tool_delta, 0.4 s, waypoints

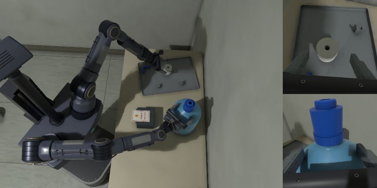R 227 1330 516, 71 20 67, 69 0 -73, 110. L 133 1469 905, 65 76 5, 7 0 -100, 86. Base. Camera 1565, -2 90 43, 100 2 0

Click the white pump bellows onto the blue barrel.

R490498501501498500500 L495494504499501500500 B500500500
